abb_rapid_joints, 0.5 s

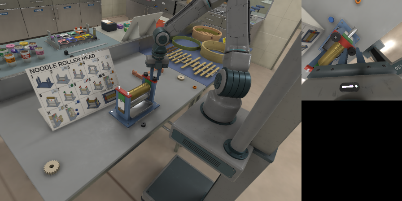R joints 54 37 68 131 -50 46 -90, 426 15 194, 0 0 -100, -65 -76 0, 25. Torso joints 596. Base. Camera -50 713 717, 44 -64 -63, -76 -64 12
MoveAbsJ [53.5,36.6,68.0,130.8,-50.1,46.0,-89.9], vmax, fine, tool0;
g_MoveTo 24.7;
Set_torso [595.7];
Set_base [0.0,0.0,0.0];

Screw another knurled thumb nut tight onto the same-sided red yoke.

MoveAbsJ [43.4,27.3,53.2,130.7,-36.6,38.0,-39.2], vmax, fine, tool0;
g_MoveTo 0.3;
Set_base [-0.1,0.0,0.0];
